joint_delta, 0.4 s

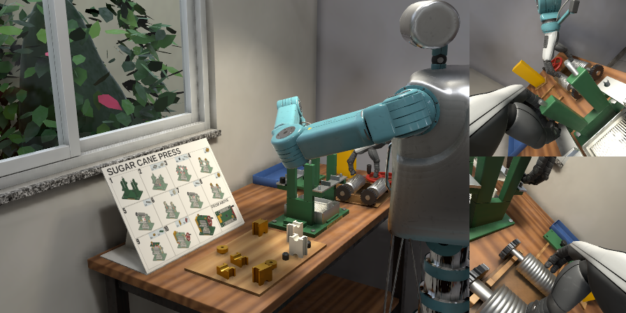R joints 86 78 -112 140 25 -60 79, 373 -276 93, -1 0 -100, 100 8 -1, 66, tips 15 6 124, 21 87 125, 4 88 125. L joints 74 10 -67 80 79 -69 -29, 490 -71 165, 5 0 -100, -1 100 0, 9, tips 16 -35 124, 21 -59 125, 4 -59 125. Torso joints 317. Base. Camera -343 1433 647, 58 -77 -26, -80 -60 -2

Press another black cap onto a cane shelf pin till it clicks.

R500500500500500499500499t500500500i499500500m500500500 L487501496496494510491491t500490497i499506498m500504498
